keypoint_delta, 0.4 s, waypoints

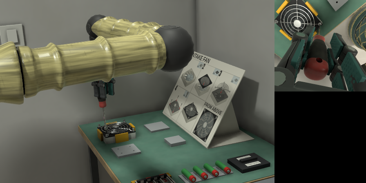R -145 426 1482, 0 100 0, -61 0 -79, 31. Base. Camera 631, -2 28 96, 100 6 0

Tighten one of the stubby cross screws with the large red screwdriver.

R500500504465500479533500520 B500500500
